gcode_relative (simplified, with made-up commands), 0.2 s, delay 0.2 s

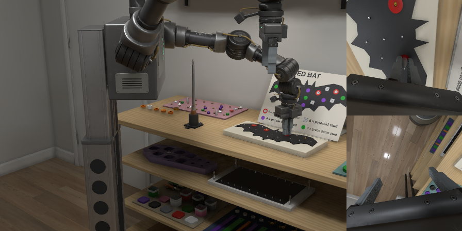R 477 -416 450, 0 0 -100, 0 100 0, 110. L 661 171 45, 0 0 -100, 89 46 0, 13. Base. Camera 287 -1647 679, -6 95 -29, 100 6 -2

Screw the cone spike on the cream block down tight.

T2 G91 G1 X0.2 Y-0.6 Z-0.1 A0.1 B-0.1 C-22.4 S0.0
